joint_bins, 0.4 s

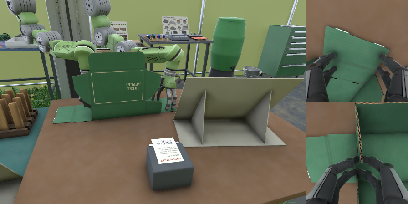R joints -42 28 44 25 44 -123 -12, 481 171 41, -5 0 -100, -11 99 0, 0, tips 18 0 143, 18 14 144, -18 7 143, -18 -8 143. L joints 47 16 43 41 61 -134 -149, 456 523 21, 9 -20 -98, 90 43 -1, 106, tips 19 61 146, 18 -61 147, -18 -61 147, -18 60 147. Torso joints 652. Base. Camera 1344 322 486, -88 15 -45, 15 99 3

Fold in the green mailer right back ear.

126 123 122 136 116 142 121 0 128 128 128 128 128 128 128 128 128 128 128 128 128 128 128 128 128 128 128 185 128 128 128 128 128 128 128 128 128 128 128 128 128 128 128 128
